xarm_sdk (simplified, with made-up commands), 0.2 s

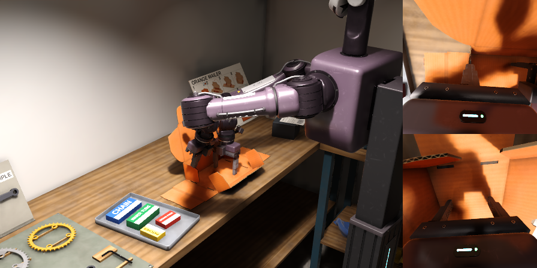R 517 35 865, 0 0 -100, -99 -12 0, 84. L 534 196 938, 34 3 -94, 8 -100 0, 0. Base. Camera -601 1312 1770, 64 -65 -41, -71 -70 1
right.set_servo_cartesian([517.2, 35.1, 864.8, -179.9, 0.1, -83.1])
right.set_gripper_position(652)
left.set_servo_cartesian([534.4, 196.2, 937.8, 180.0, -19.8, 4.7])
left.set_gripper_position(0)
base.move(0.0, 0.0, 0.0)

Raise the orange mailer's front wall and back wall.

right.set_servo_cartesian([514.1, 32.0, 862.1, -180.0, -0.2, -83.1])
right.set_gripper_position(657)
left.set_servo_cartesian([536.5, 198.0, 925.9, 179.9, -20.0, 5.0])
